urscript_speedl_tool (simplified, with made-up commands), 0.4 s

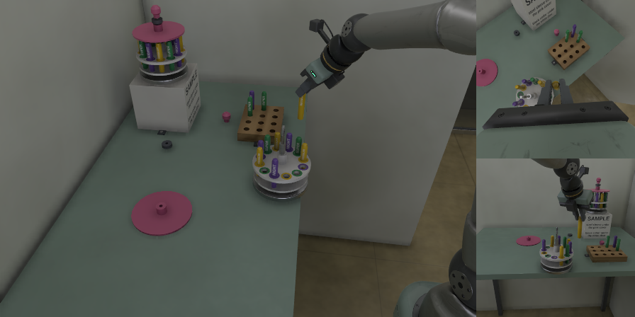R 157 525 931, -41 82 41, 70 0 71, 15. Base. Camera 767, -1 62 78, 100 2 0

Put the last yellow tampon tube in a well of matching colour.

speedl(in_tool([-0.113, -0.209, -0.045, 0.00, 0.00, 0.00]), a=5)
rq_move(223)
set_base([0.000, 0.000, 0.000])
